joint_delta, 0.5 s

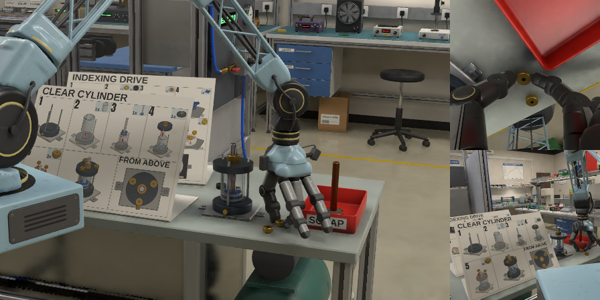R joints -8 46 -29 104 33 39 66, 704 -147 23, 0 0 -100, -26 -96 0, 21, tips 0 -25 174, 30 121 159, 0 19 176, -30 121 160. Torso joints 475. Camera -582 -1121 602, 72 65 -26, 67 -74 2

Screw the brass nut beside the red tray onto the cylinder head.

R500500500500500500500504t500497502i500503497m500501503r500503496
